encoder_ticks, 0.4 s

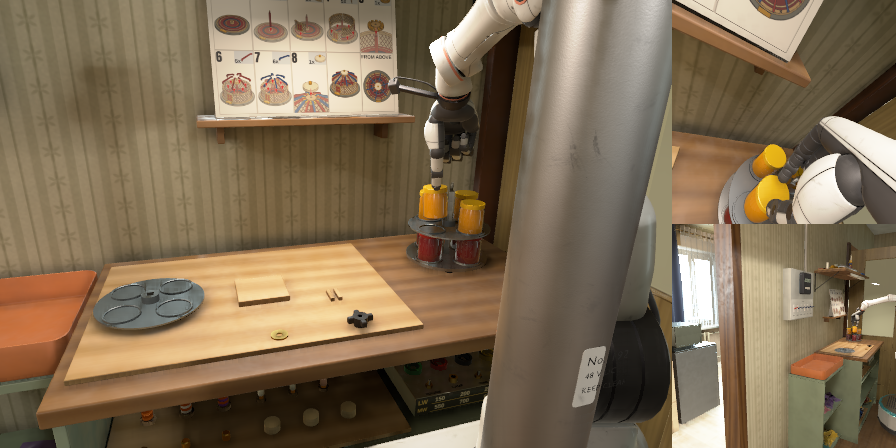R joints 17 12 93 -26 47 11, 681 -199 210, 0 0 -100, 85 -53 0, 14, tips 20 43 177, 21 92 178, 10 64 89, -14 61 79, -31 60 72. Torso joints 469. Base. Camera -219 321 443, 90 -28 -32, -30 -96 1
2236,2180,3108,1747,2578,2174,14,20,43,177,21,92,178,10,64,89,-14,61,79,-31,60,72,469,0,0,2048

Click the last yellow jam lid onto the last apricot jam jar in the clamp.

2234,2187,3123,1756,2553,2189,0,23,65,171,24,72,172,10,64,89,-14,60,79,-30,59,73,469,0,0,2048
